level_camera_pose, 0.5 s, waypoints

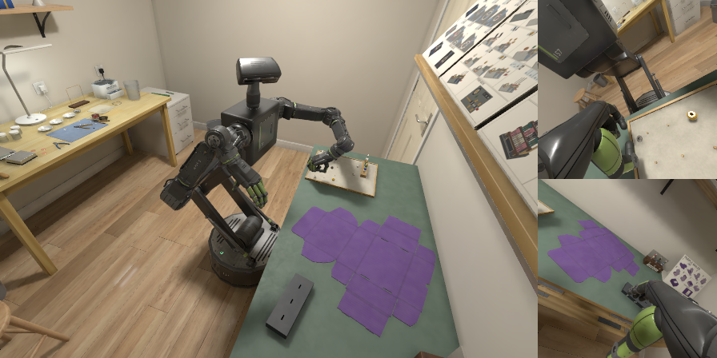R -31 585 681, 0 100 0, 89 0 -45, 96, tips 15 -12 123, 21 106 124, 4 106 125, -13 107 122, -28 104 102. L 301 786 1124, 1 100 0, 99 -1 -17, 11, tips 18 -28 106, 18 -66 108, 7 -43 74, -10 -40 66, -21 -39 59. Base. Camera 835, 4 60 80, 100 -6 0
R492646420500600500589500455096t500500500i500500500m500500500r500500500l500500500 L575697531501600500599499483011t500500500i500500500m500500500r500500500l500500500 B500500500

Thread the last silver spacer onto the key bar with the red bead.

L575708532501600500599499483011m500499499
